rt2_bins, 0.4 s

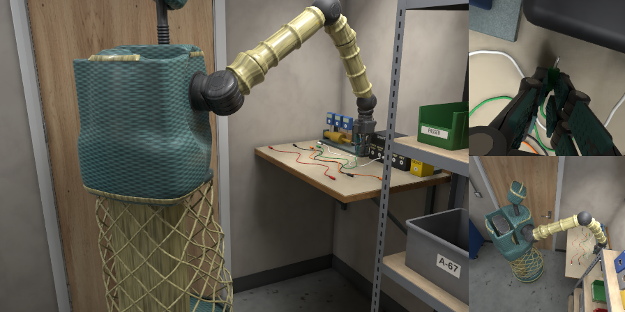R 659 -644 49, -2 1 -100, -69 -72 1, 11. Base. Camera -1254 -851 564, 88 39 -28, 40 -92 -2

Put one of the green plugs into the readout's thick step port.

0 139 118 128 132 132 128 255 128 128 128
